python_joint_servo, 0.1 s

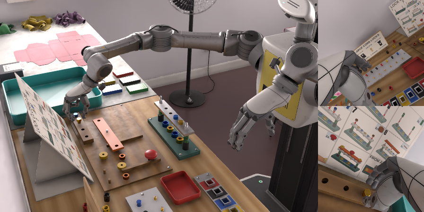R joints 79 55 -72 53 -105 56 -148, 834 -349 51, 0 0 -100, 98 -21 0, 27, tips 15 29 134, 26 73 135, 7 71 136, -11 44 71. L joints 76 93 -38 134 90 -87 63, 518 319 296, 0 0 -100, -100 0 0, 104, tips 9 10 133, 25 -112 135, 7 -113 135, -11 -113 131. Torso joints 573. Base. Camera 1088 926 882, -37 -76 -53, -90 44 0
right.servo_j([1.374, 0.963, -1.259, 0.932, -1.840, 0.981, -2.581])
right.gripper.move(0.027)
right.move_thumb(0.015, 0.029, 0.134)
right.move_index(0.026, 0.073, 0.135)
right.move_middle(0.007, 0.071, 0.136)
right.move_ring(-0.011, 0.044, 0.071)
left.servo_j([1.325, 1.619, -0.667, 2.337, 1.574, -1.523, 1.103])
left.gripper.move(0.104)
left.move_thumb(0.009, 0.010, 0.133)
left.move_index(0.025, -0.112, 0.135)
left.move_middle(0.007, -0.113, 0.135)
left.move_ring(-0.011, -0.113, 0.131)
torso.move(0.573)
base.move(0.000, 0.000, 0.000)

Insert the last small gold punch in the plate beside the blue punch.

right.servo_j([1.365, 0.961, -1.261, 0.932, -1.844, 0.969, -2.577])
right.gripper.move(0.020)
right.move_thumb(0.016, 0.033, 0.134)
right.move_index(0.026, 0.069, 0.135)
right.move_middle(0.007, 0.066, 0.136)
